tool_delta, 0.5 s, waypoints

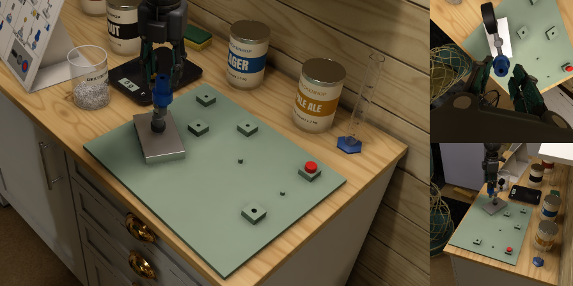R -64 592 843, -1 100 0, 98 1 -20, 43. Camera 827, 4 68 74, 100 -6 0

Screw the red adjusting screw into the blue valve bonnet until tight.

R504570490499500421500
